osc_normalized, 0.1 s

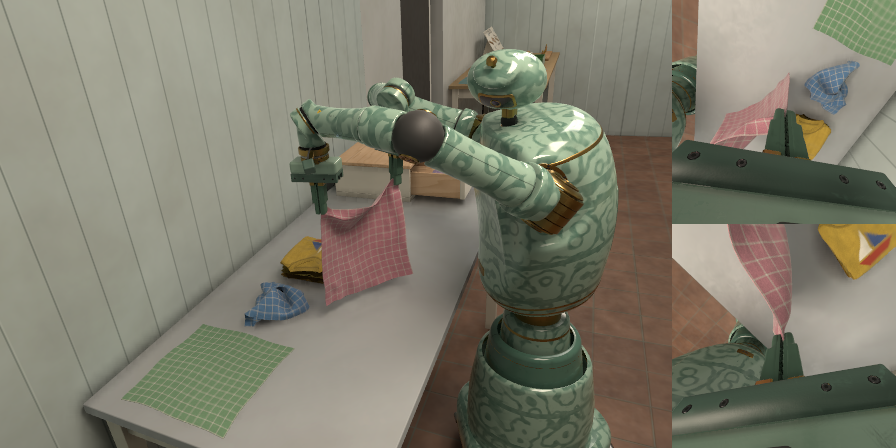R 370 -58 1086, 4 4 -100, 62 -79 0, 2. L 557 87 1085, -1 1 -100, 95 -30 -1, 2. Base. Camera 457 1161 1558, 6 -90 -43, -100 -2 -9

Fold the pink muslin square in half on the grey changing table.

[0.000, 0.000, 0.000, 0.000, 0.000, 0.000, 1.00, 0.000, 0.000, 0.000, 0.000, 0.000, 0.000, 0.92, -0.077, -0.104, -0.094]
